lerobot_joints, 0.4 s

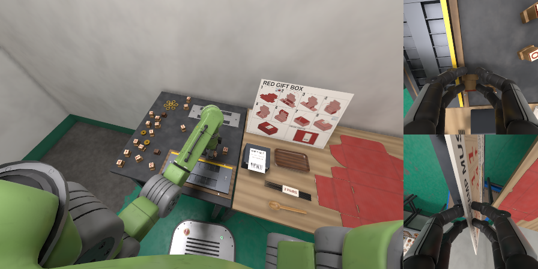R joints 101 -6 88 55 113 154 4, -17 -672 1117, -10 -36 -93, 98 14 -16, 0, tips 19 -7 145, 18 7 146, -18 7 146, -18 -6 146. L joints -24 -10 66 52 54 -138 -117, 473 18 888, -1 -2 -100, 97 -24 0, 14, tips 18 15 147, 18 -15 146, -18 -18 147, -18 18 147. Torso joints 722. Base. Head 8 55. Camera 103 7 1559, 57 8 -82, 14 -99 0
{"right_j1.pos": 100.9, "right_j2.pos": -5.9, "right_j3.pos": 88.0, "right_j4.pos": 54.9, "right_j5.pos": 113.3, "right_j6.pos": 153.7, "right_j7.pos": 3.6, "right_grip.pos": 0, "right_thumb_x.pos": 18.8, "right_thumb_y.pos": -6.7, "right_thumb_z.pos": 145.5, "right_index_x.pos": 18.4, "right_index_y.pos": 7.1, "right_index_z.pos": 145.9, "right_middle_x.pos": -18.4, "right_middle_y.pos": 7.3, "right_middle_z.pos": 145.9, "right_ring_x.pos": -18.4, "right_ring_y.pos": -6.3, "right_ring_z.pos": 145.7, "left_j1.pos": -23.5, "left_j2.pos": -10.5, "left_j3.pos": 66.3, "left_j4.pos": 52.4, "left_j5.pos": 54.3, "left_j6.pos": -138.3, "left_j7.pos": -117.0, "left_grip.pos": 11, "left_thumb_x.pos": 18.3, "left_thumb_y.pos": 15.3, "left_thumb_z.pos": 146.8, "left_index_x.pos": 18.4, "left_index_y.pos": -14.6, "left_index_z.pos": 146.5, "left_middle_x.pos": -18.4, "left_middle_y.pos": -17.6, "left_middle_z.pos": 147.2, "left_ring_x.pos": -18.4, "left_ring_y.pos": 17.6, "left_ring_z.pos": 147.3, "t1.pos": 722.5, "forward.pos": 0.0, "left.pos": 0.0, "turn_left.pos": 0.0, "pan.pos": 8.0, "tilt.pos": 54.9}

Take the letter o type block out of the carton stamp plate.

{"right_j1.pos": 100.8, "right_j2.pos": -6.1, "right_j3.pos": 88.3, "right_j4.pos": 54.9, "right_j5.pos": 112.9, "right_j6.pos": 153.6, "right_j7.pos": 3.5, "right_grip.pos": 0, "right_thumb_x.pos": 19.0, "right_thumb_y.pos": 16.3, "right_thumb_z.pos": 131.5, "right_index_x.pos": 19.4, "right_index_y.pos": -28.9, "right_index_z.pos": 120.9, "right_middle_x.pos": -17.4, "right_middle_y.pos": -27.7, "right_middle_z.pos": 123.0, "right_ring_x.pos": -18.4, "right_ring_y.pos": 30.8, "right_ring_z.pos": 116.7, "left_j1.pos": -13.4, "left_j2.pos": -7.2, "left_j3.pos": 63.1, "left_j4.pos": 50.2, "left_j5.pos": 66.3, "left_j6.pos": -133.3, "left_j7.pos": -126.6, "left_grip.pos": 11, "left_thumb_x.pos": 18.2, "left_thumb_y.pos": 15.5, "left_thumb_z.pos": 146.9, "left_index_x.pos": 18.4, "left_index_y.pos": -14.9, "left_index_z.pos": 146.6, "left_middle_x.pos": -18.4, "left_middle_y.pos": -2.6, "left_middle_z.pos": 141.2, "left_ring_x.pos": -18.4, "left_ring_y.pos": 1.4, "left_ring_z.pos": 141.3, "t1.pos": 722.6, "forward.pos": 0.0, "left.pos": 0.0, "turn_left.pos": 0.0, "pan.pos": 8.0, "tilt.pos": 54.9}
